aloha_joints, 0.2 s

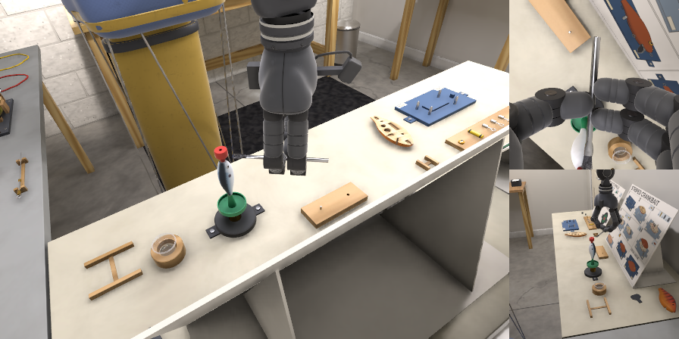R joints 114 13 -130 104 -52 15 -143, 734 -2 179, 0 0 -100, 77 -63 0, 0, tips 0 -12 159, 15 9 160, -15 8 160. Torso joints 828. Base. Camera 1037 -197 484, -68 30 -66, 48 87 -10
[1.981, 0.220, -2.269, 1.808, -0.901, 0.255, -2.492, 0.00, 0.000, -0.012, 0.159, 0.015, 0.009, 0.160, -0.015, 0.008, 0.160, 0.828, 0.000, 0.000, 0.000]

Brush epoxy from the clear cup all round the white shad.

[1.942, 0.246, -2.245, 1.822, -0.934, 0.206, -2.408, 0.00, 0.000, -0.006, 0.156, 0.015, 0.002, 0.155, -0.015, -0.002, 0.152, 0.828, 0.000, 0.000, 0.000]
